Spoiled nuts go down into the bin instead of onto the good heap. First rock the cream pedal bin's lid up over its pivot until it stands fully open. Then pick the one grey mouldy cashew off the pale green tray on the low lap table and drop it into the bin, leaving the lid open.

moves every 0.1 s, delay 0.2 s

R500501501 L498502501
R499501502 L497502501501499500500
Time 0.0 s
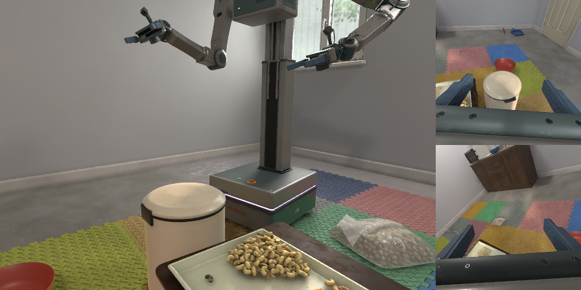C509 R423438514478528406411534531110e495449628 L568469503408532478477500597110e684405555

R498501504 L494503501502499501460
R495502507500500501500 L489504501506497502460
R492503511501501502500 L483505500510495502460
R489503514502501503500 L477506500514493503460
R486504517502502504500 L472507501517492504470
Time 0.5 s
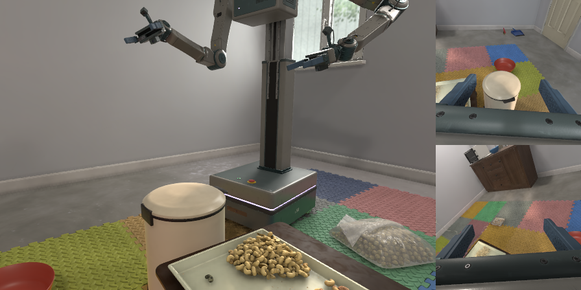C509 R422438515478528407411534531110e495449629 L567470503408532478476497597089e683406556

R485504519502502504500 L469507500519491505500
R484505520502502504500 L469507500520490505500
R484504520503501504500 L469507500520490505500
R484504520503501504500 L470508501520490505500
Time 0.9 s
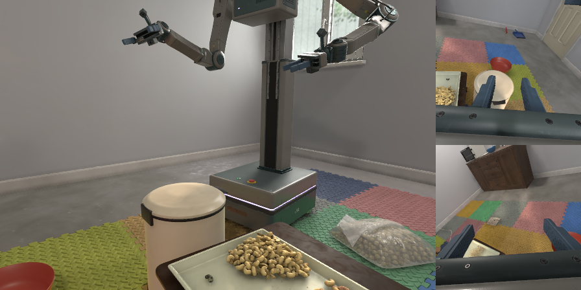C509 R418439519475529408411530533110e492450633 L559471503408532476468479592040e677417562

R485503520503501504500 L470508501520491505500
R485503521503502504500 L470508501521491504500
R485503521503502504500 L470508501521491504500
R485503521503502505500 L470508500521490505500
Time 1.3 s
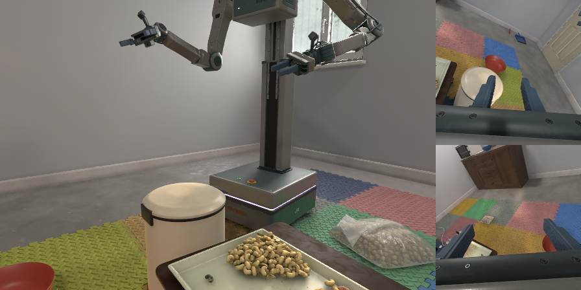C509 R413440526472531409410525536110e489450638 L549474503409533473460457581040e667428569

R485503521503501505500 L470509500521490505500
R485502521503501505500 L470509500521490505500
R486501521503501504500 L470509501521490505500
R486501522503501504500 L470509501520490505500
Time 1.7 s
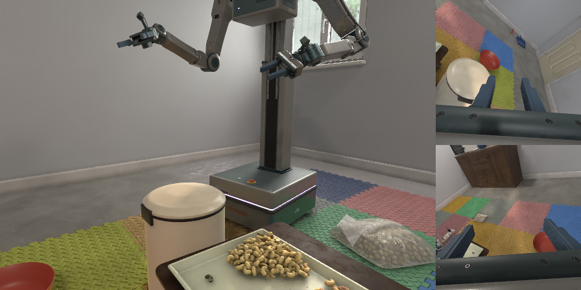C509 R408441532469533411409519538110e485451644 L538476503411534471455437564040e656438575

R486500522503501505500 L470508501520490505500
R486500522504501505500 L470508501520491505500
R486499521504501505500 L470508501521491505500
R487499521504501505500 L470508501521491505500
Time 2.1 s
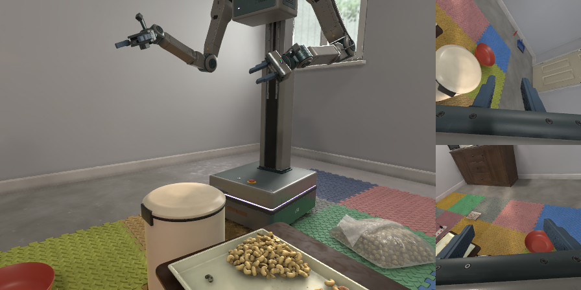C509 R403441539467534412409513540110e482451650 L528478503412536470453422542040e643445579

R487499521503501505500 L470509501521490505500
R487499521503501505500 L470508501521490505500
R487498521503501505500 L470508501520491505500
R488498520504501505500 L472508501519491504500
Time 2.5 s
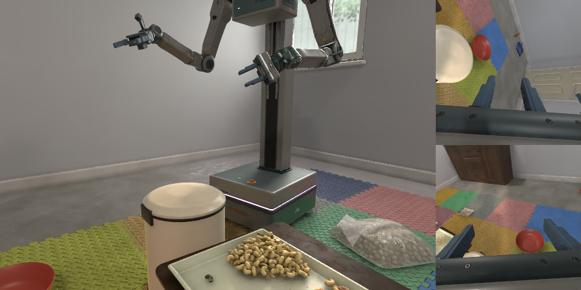C509 R399440546464536414409506541110e478450656 L518481504413539469455413518040e631450582

R490498517503501504500 L476507501516493503500
R493498513502501503500 L482506501512494503500
R496499508501500502500 L489504501508496502500
R499499504501500501500
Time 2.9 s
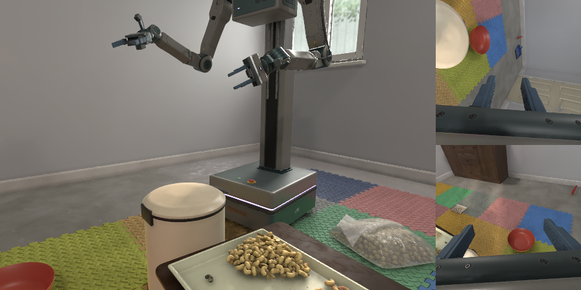C509 R395440553461538416409499542110e475449662 L508483504414542469458409493040e620453584

L499501500
hold
hold
hold
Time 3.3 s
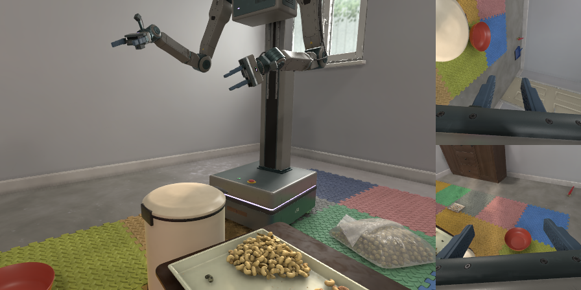C509 R394439555460538417409497542110e474448664 L506483504415542469460409485040e616454585

hold
R501501501
L501502500
hold
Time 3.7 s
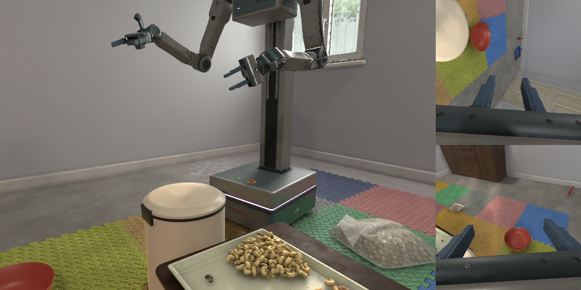C509 R394439555460538417410497542110e474448664 L506483504415542469460409485040e616454585

hold
hold
R501501500
R501503500 L501503501
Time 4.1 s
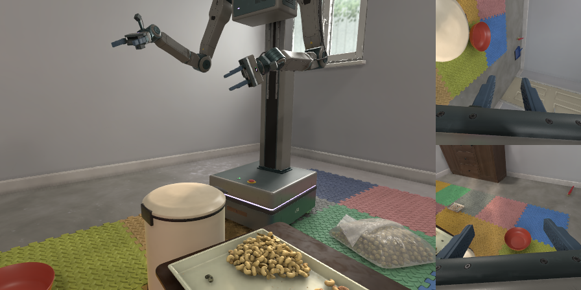C509 R394439555460538417409497542110e474448664 L506484504415542469460409485040e616454585

R501506500e497504499 L501506501e501505499
R501510501e497508499 L501510501e501509499
R501514501e496514499 L501515500e501515499
R501518501e496517499 L501519500e501518499
